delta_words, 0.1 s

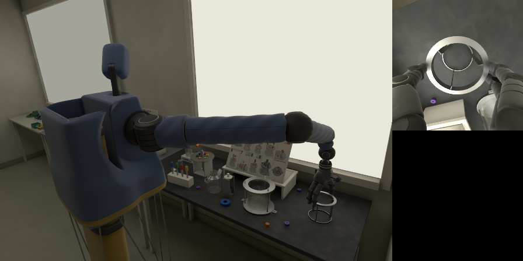R 624 826 1169, 0 100 0, -88 0 -48, 132, tips 0 -79 178, 15 75 178, -15 75 178. Base. Camera 954, -2 33 95, 100 6 0

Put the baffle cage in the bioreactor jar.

R right 0 tipaway 0 close 17t500522502i500481501m500481501 B500500500
